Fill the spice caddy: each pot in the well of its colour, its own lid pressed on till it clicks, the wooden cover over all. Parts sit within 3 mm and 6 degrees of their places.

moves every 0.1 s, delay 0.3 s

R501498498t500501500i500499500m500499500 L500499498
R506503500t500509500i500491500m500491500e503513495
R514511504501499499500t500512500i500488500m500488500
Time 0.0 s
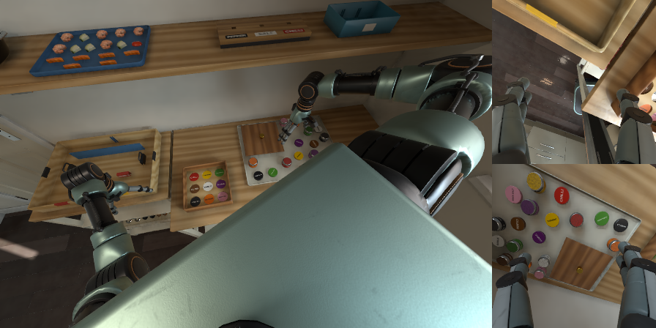C563 R554649367500600500419500442126t500425646i512574647m488574647e607556319 L380672296500600500582500558126t500575645i512426647m488426647e426621231

R524521508502499498500t500511499i500489499m500489499
R534529510502499498500t500508499i500490499m500490499
R538534509502498497500t500506500i500489500m500489500
R540536507502498497500t500506500i500488500m500488500
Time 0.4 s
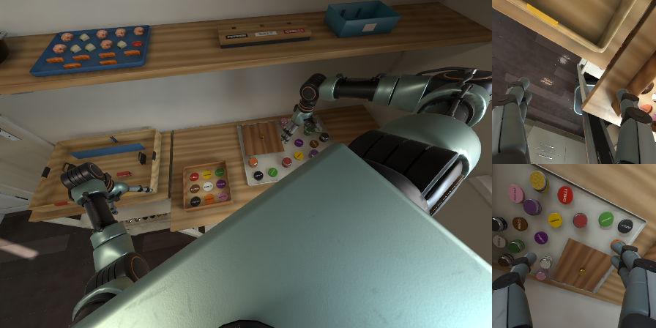C563 R558652369501600500419501441111t500435646i512563647m488563647e609561317 L380672295500600500582500558126t500575645i512426647m488426647e426621231

R539535503503498497500t500506500i500488500m500488500
R540535500503498497500t500507500i500488500m500488500
R539534496503498497500t500508500i500488500m500488500
R539534492503498497500t500509500i500495500m500495500
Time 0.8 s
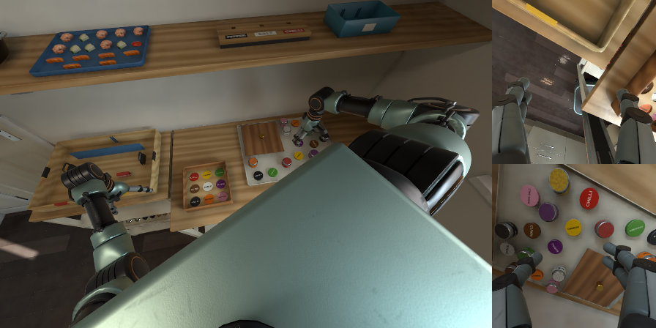C563 R574668373504600503421505439089t500444646i512550647m488550647e609575310 L380672295500600500582500558126t500575645i512426647m488426647e426621231

R535530491t500509500i500495500m500495500
R527523491502499498500t500509500
R517514493t500504500i500499500m500499500
Rt500507499i500492499m500492499
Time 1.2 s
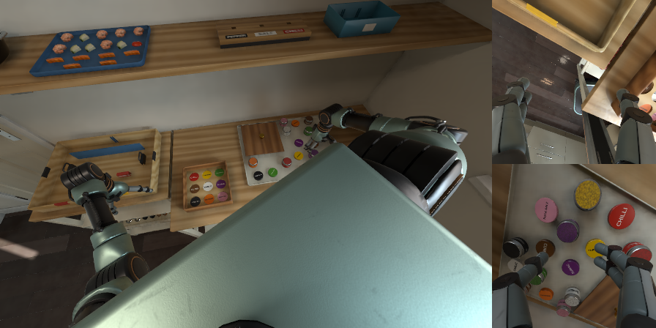C563 R592684372508600506423510437068t500453646i512538647m488538647e609583304 L380672296500600500582500558126t500575645i512426647m488426647e426621231

Rt500504500i500499500m500499500
R499498499t500508499i500495499m500495499
Rt500501500i500503500m500503500
R499504500t500496500i500506500m500506500 L500499499
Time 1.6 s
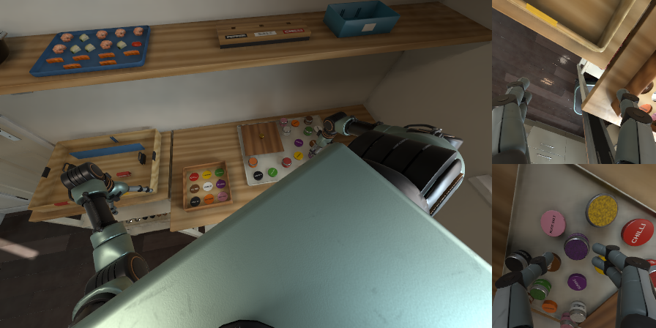C563 R598689370509599508423512437055t500462645i512533646m488533646e609587301 L380672296500600500582500558126t500575645i512426647m488426647e425621231

R498512502500500499500
R498518502
R499522500
R500519499
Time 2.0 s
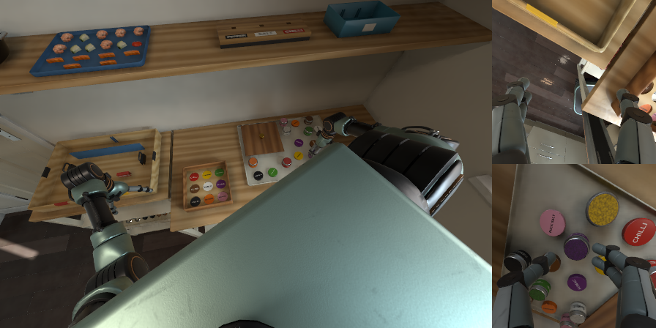C563 R597691371509599508423512437057t500463645i512536646m488536646e608588301 L380672296500600500582500558126t500575645i512426647m488426647e426621231

R499512498
R499505498
hold
hold
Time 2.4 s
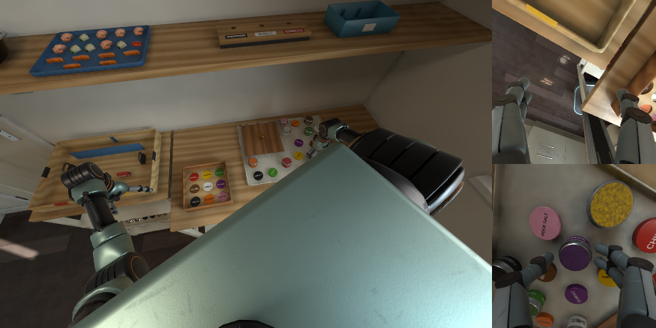C563 R597699371510599507423512437061t500460645i512539646m488539646e601599300 L380672296500600500582500558126t500575645i512426647m488426647e426621231

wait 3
R500497498
hold
hold
Rt500501500i500499500m500499500
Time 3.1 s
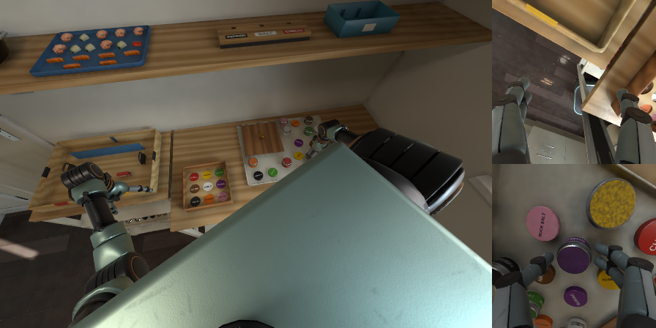C563 R597700371510599508423513437061t500460645i512539646m488539646e600600299 L380672296500600500582500558126t500575645i512426647m488426647e426621231

R500500499t500509500i500491500m500491500
R500502500t500512500i500488500m500488500
Rt500511500i500488500m500488500
R500499499t500501500i500499500m500499500
Rt500505498i500499499m500498499
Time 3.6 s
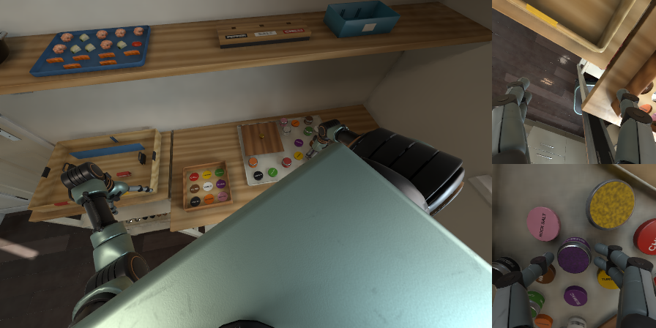C563 R597700371510599508423513437057t500463645i512537646m488537646e600600299 L380672296500600500582500558126t500575645i512426647m488426647e426621231

Rt500509498i500496499m500495499
Rt500509498i500495499m500494499
R500497498t500510498i500492499m500492499
R500491498m500491499
R498482499
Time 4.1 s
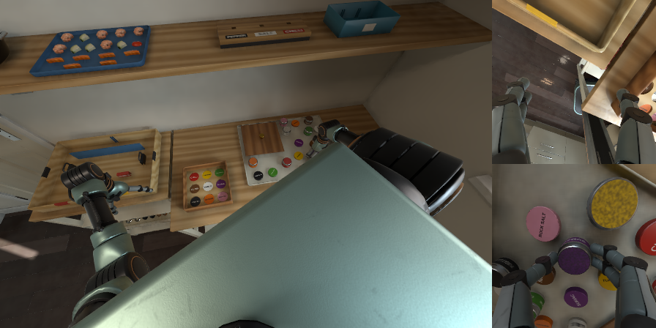C563 R597701372510599508423512437046t500469645i512531646m488532646e600600300 L380672296500600500582500558126t500575645i512426647m488426647e426621231

R488469498
R475461496
R461467494
R452479493
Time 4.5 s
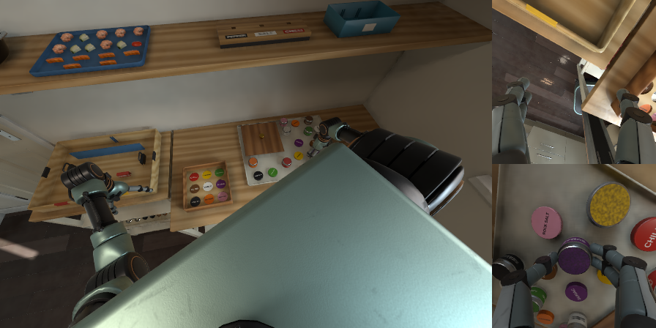C563 R596696371510599508423513437045t500469645i512531646m488531647e602597300 L380672296500600500582500558126t500575645i512426647m488426647e426621231

R446489493500501501500
R446495494
R446498494
R447498494
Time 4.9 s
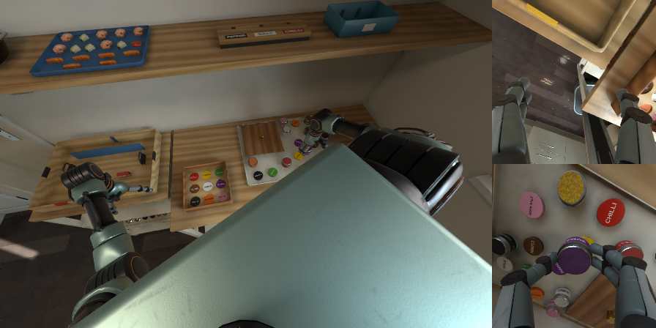C563 R579684369510599508423513437045t500469645i512531646m488531647e607590301 L380672296500600500582500558126t500575645i512426647m488426647e425621231

R456498494
R468499495
R483499496
hold
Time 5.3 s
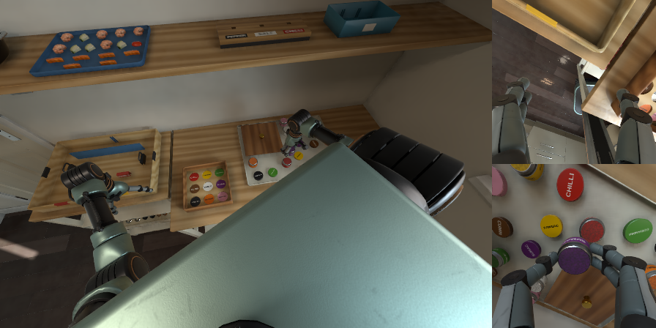C563 R556684367509599508423512437045t500469645i512531646m488531647e595606298 L380672296500600500582500558126t500575645i512426647m488426647e426621231

R500499499
hold
B499501501
B494504510
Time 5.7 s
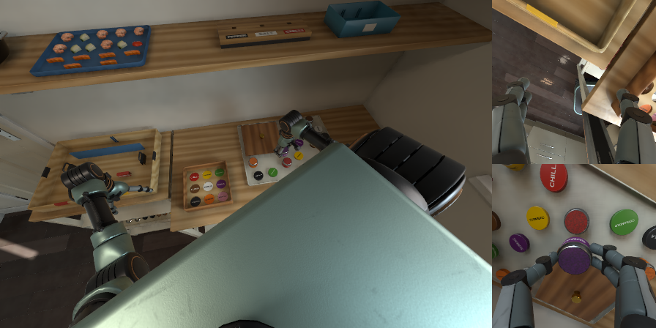C563 R550684367510599508423512437045t500469645i512531646m488531647e589612297 L380672296500600500582500558126t500575645i512426647m488426647e426621231

B485511526
B475519543
B467525556
B463527562
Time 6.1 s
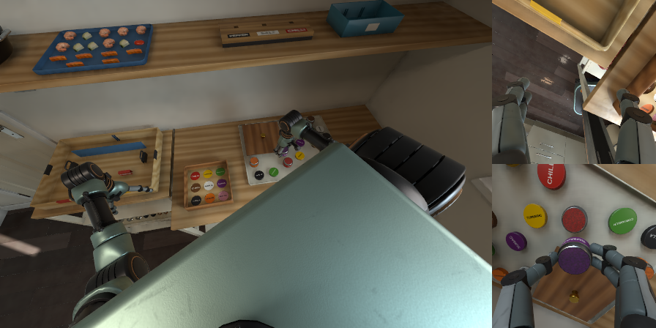C563 R550684366509599507423512437045t500469645i512531646m488531647e589612295 L380672295500600499582501558126t500575645i512426647m488426647e426621231

B463527562
B465525557
B474519544
B484512529
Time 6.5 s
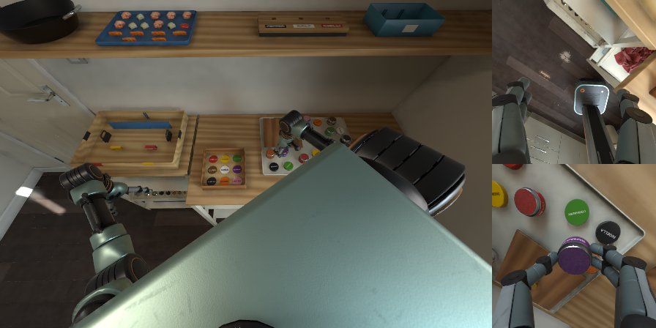C563 R550683366510599508423513437045t500469645i512531646m488531647e592612297 L380672295500600500582500558126t500575645i512426647m488426647e427621235

hold
hold
hold
hold
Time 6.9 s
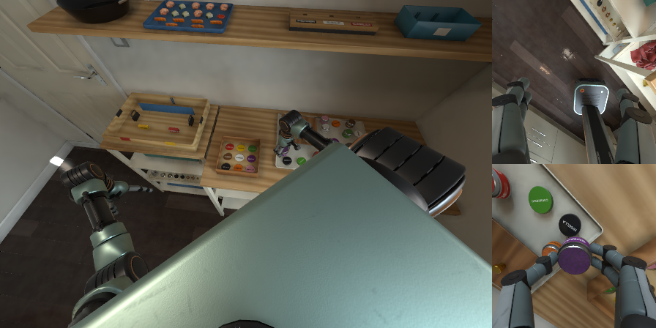C562 R550683368510599508423513438045t500469645i512531646m488531647e588613299 L380672297500600500582500558126t500575645i512426647m488426647e426621234

hold
hold
hold
hold
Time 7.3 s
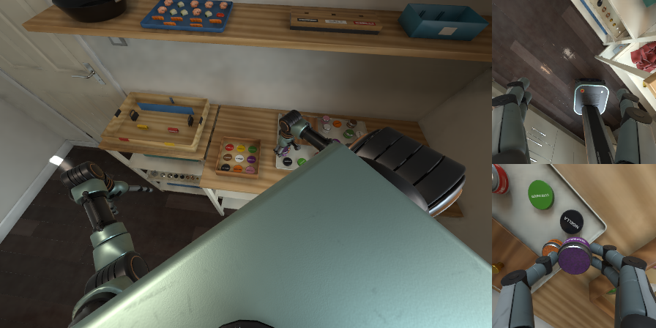C563 R550684366509599507423512437045t500469645i512531646m488531647e588612295 L380672295500600499582500558126t500575645i512426647m488426647e426620230

hold
hold
R490497499
R478495498
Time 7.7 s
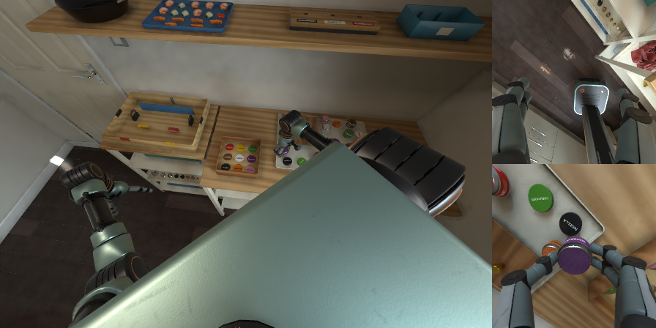C563 R550684367509599508423512437045t500469645i512531646m488531647e588612297 L380672296500600500582500558126t500575645i512426647m488426647e426621231

R464496498
R454498499500501500500
R450499500
R448499500
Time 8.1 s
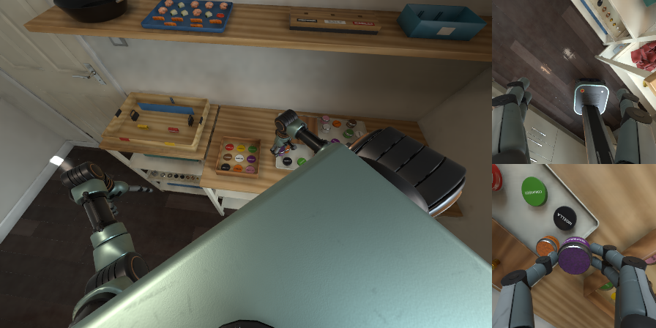C563 R543683367509599508423512438045t500469645i512531646m488531647e584615296 L380671296500600500582500558126t500575645i512426647m488426647e426621231

R449500500
R452501500500501500500
R460502499
R471502499
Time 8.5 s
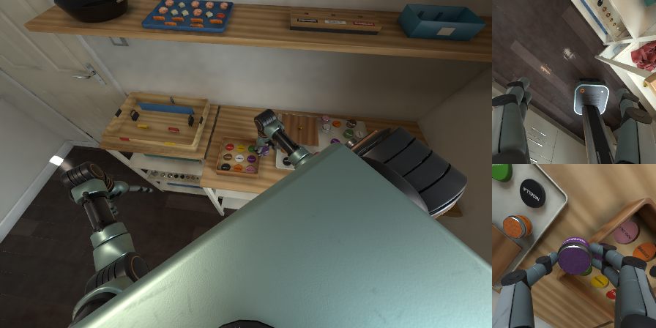C563 R522683367509599507422512438045t500469645i512531646m488531647e563624296 L380672296500600500582500558126t500575645i512426647m488426647e426621231

R485501499
hold
hold
hold
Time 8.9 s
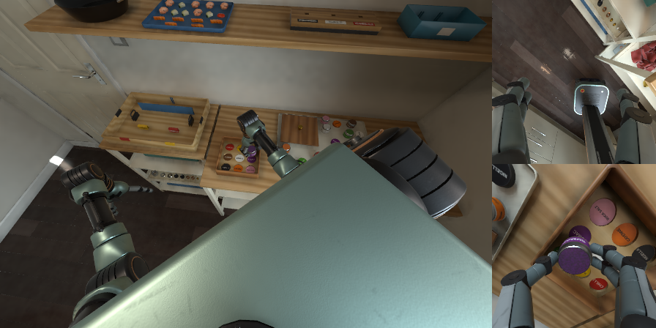C563 R507685367510599507422512439045t500469645i512531646m488531647e545626296 L380672296500600500582500558126t500575645i512426647m488426647e427621231

hold
hold
hold
R501500499
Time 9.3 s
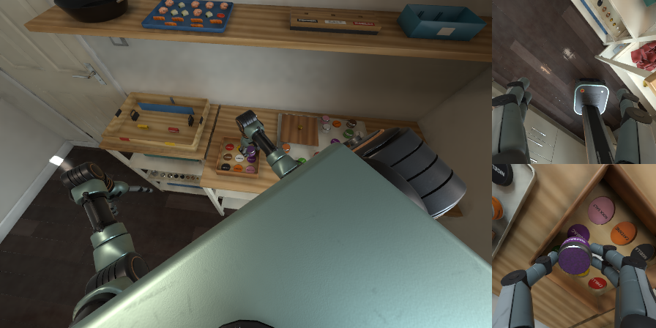C563 R506685367509599507422512439045t500469645i512531646m488531647e544626296 L380672296500600500582500558126t500575645i512426647m488426647e426621231

hold
hold
hold
R503504495
R506511491500499500500
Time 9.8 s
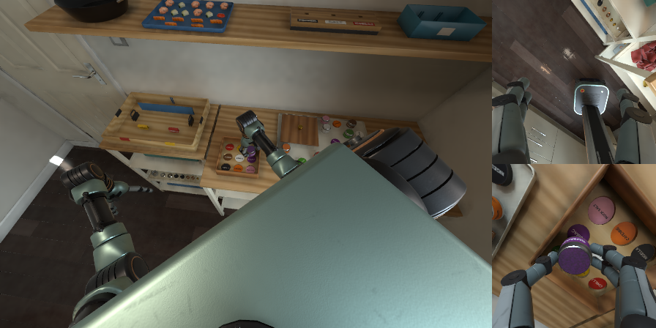C563 R506685367510599507422512439045t500469645i512531646m488531647e544626296 L380672296500600500582500558126t500575645i512426647m488426647e426621231

R505517492
R503521495
R501521498
R500517499
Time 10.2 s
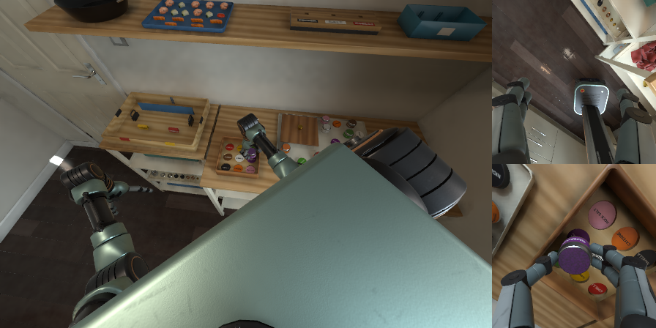C563 R508688365510599507422512438045t500469645i512531646m488531647e545626294 L380672296500600500582500558126t500575645i512426647m488426647e426621231

R500512500
R500507499
R501504499
R501503499501500500500
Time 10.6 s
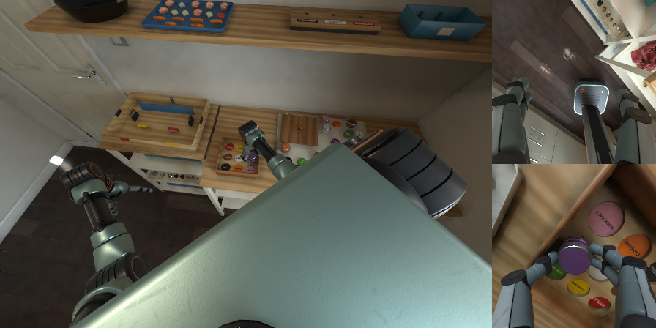C563 R508697365509599507422512438045t500469645i512531646m488531647e544627294 L380672296500600500582500558126t500575645i512426647m488426647e426621231

hold
hold
Rt500507499i500494499m500493498
Rt500502500i500498500m500498500
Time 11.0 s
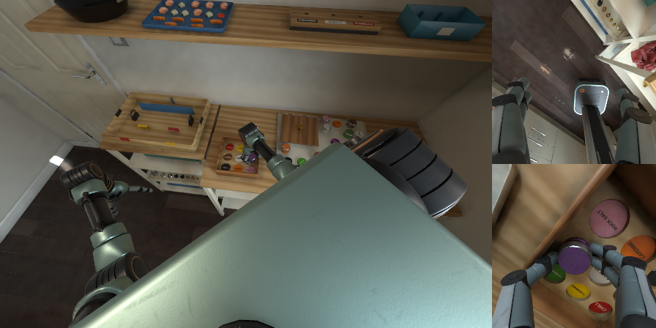C563 R508700365509599508422512438045t500469645i512531646m488531647e544627294 L380672296500600500582500558126t500575645i512426647m488426647e426621231

Rt500499500i500501500m500501500
R501498499t500498500i500502500m500503500
Rt500497500i500504500m500504500
R500496499
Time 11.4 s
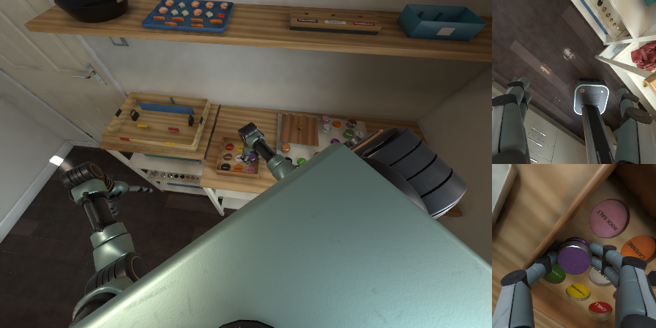C563 R508700365509599508422512438047t500468646i512531647m488531647e544627294 L380672296500600500582500558126t500575645i512426647m488426647e426621231

R500489499
R502480499
R508471500t500499500
R515467500
R531478499500504500500
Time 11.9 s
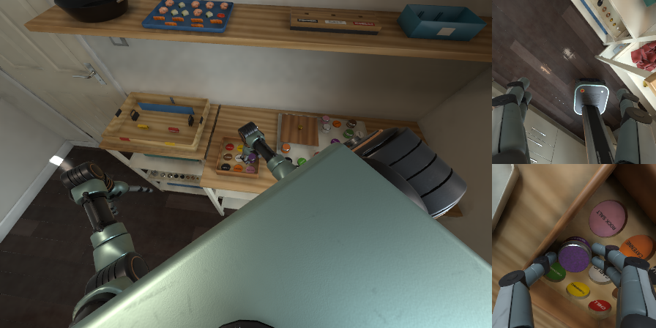C563 R508697365510599508422512438053t500465646i512535646m488535647e544627293 L380672296500600500582500558126t500575645i512426647m488426647e426621231

R546492499499509500500
R553499499499512500500
R554500499500513500500
R555500498500514500500
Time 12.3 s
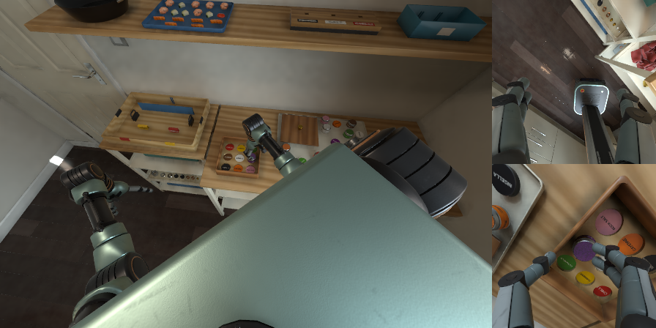C563 R515686365510599508421513440054t500464646i512535646m488535647e554626294 L380672296500600500582500558126t500575645i512426647m488426647e427621231

R553498497500514500500
R551498496500514500500
R551499496500514500500
R552499495500514500500
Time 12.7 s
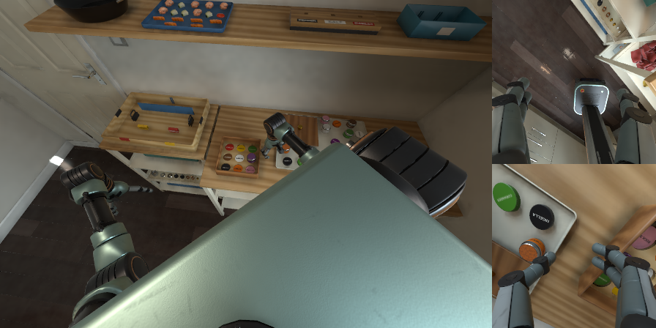C563 R538686365511599505411512456054t500464646i512535646m488535647e575620295 L380672296500600500582500558126t500575645i512426647m488426647e426621231

R553499494500514500500
R553499494500513500500
R553498493500514500500
R551498492500514500500
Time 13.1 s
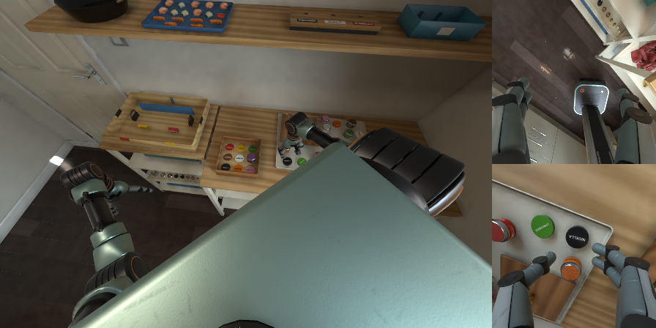C563 R561686363512599503404512476054t500464646i512535646m488535647e595607297 L380672296500600500582500558126t500575645i512426647m488426647e426621231

R551498492500513500500
R552498491500513500500
R553498490500514500500
R552499489500514500500
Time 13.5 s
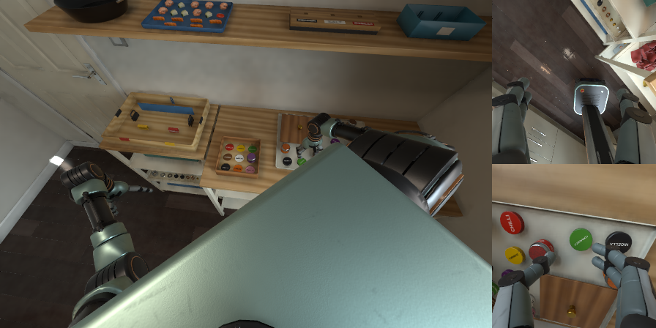C563 R584686361512599500401512497054t500464646i512535646m488535647e609588300 L380672296500600500582500558126t500575645i512426647m488426647e426621231

R552498488500514500500
R551498488500514500500
R552498488500514500500
R551500486500514500500
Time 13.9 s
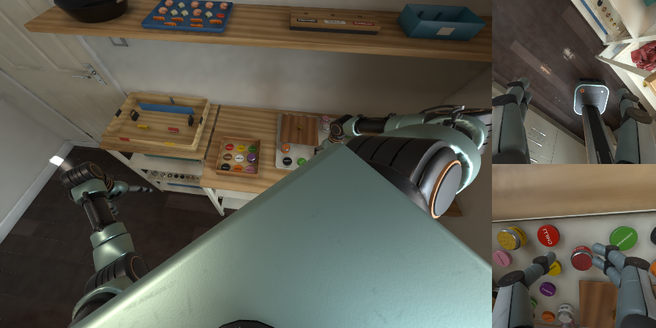C563 R606687357512599498402512517054t500464646i512535646m488535647e614571305 L380672296500600500582500558126t500575645i512426647m488426647e426621231

R549501486500513499500 L500499498
R541504488500511499500
R529505490500508500500
R515504493500505500500
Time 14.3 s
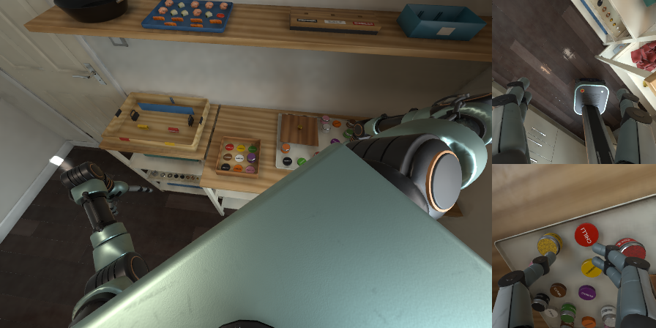C563 R629687353511599495408512537054t500464646i512535646m488535647e615567305 L380672296500600500582500558126t500575645i512426647m488426647e426621231

hold
hold
hold
hold
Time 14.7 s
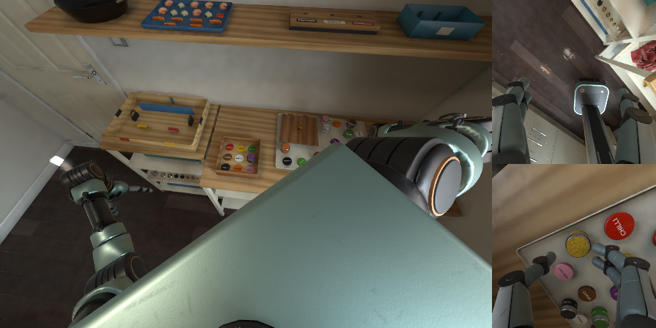C563 R642689349510599494414512549054t500464646i512535646m488535647e614575300 L380672296500600500582500558126t500575645i512426647m488426647e425621231

hold
hold
R499498498
hold
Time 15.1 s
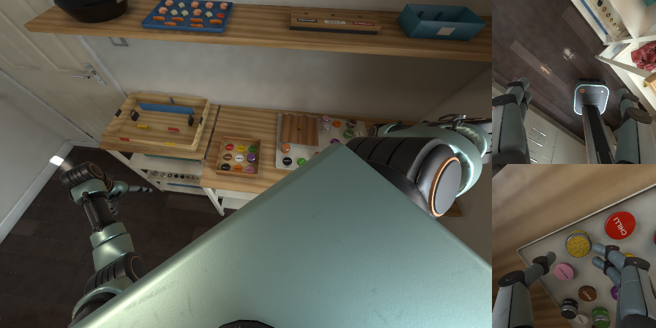C563 R642689349511599494414512549054t500464646i512535646m488535647e615575300 L380672296500600500582500558126t500575645i512426647m488426647e425621231

hold
hold
R499508499t500496500i500504500m500503500
R498518499
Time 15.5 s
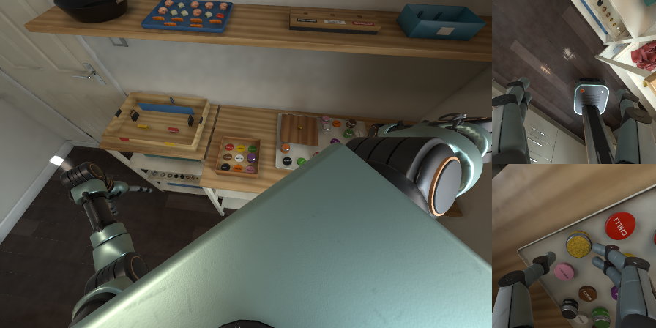C563 R642689349511599494414512549054t500464646i512535646m488535647e615575300 L380672296500600500582500558126t500575645i512426647m488426647e425621231

R497523498m500503500
R499520498
R499515498
R499509499
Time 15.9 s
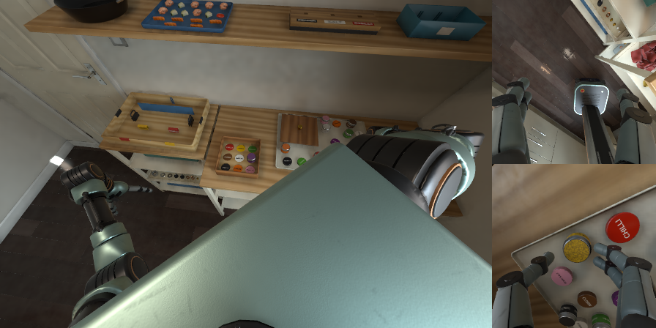C563 R641694349510599494414512549060t500461646i512538646m488538647e613581298 L380672296500600500582500558126t500575645i512426647m488426647e425621231

hold
R500500498
hold
hold
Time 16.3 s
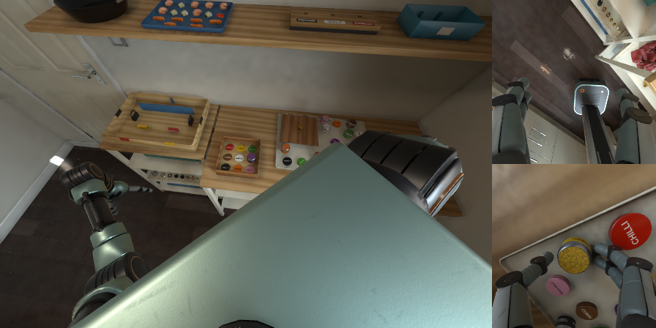C563 R641701349510599494414512549061t500460646i512538646m488538647e608591298 L380672296500600500582500558126t500575645i512426647m488426647e425621231

R500499499t500504500i500496500m500496500
R500500499t500512500i500488500m500488500
R500500499t500512500i500488500m500488500
Rt500502500i500499500m500498500
Rt500503499i500499499m500498499
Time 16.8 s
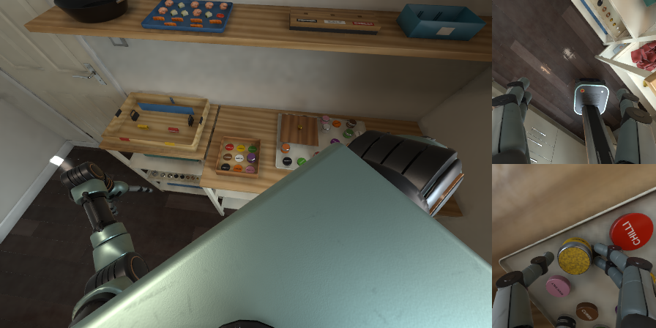C563 R641701349511599494414512549057t500462646i512537647m488537647e608591298 L380672296500600500582500558126t500575645i512426647m488426647e425621231

Rt500508498i500496499m500495499
R500499499t500509498i500494499m500494499
R500497499t500511498i500492499m500491499
R500490499
R499482500i500492499m500491498
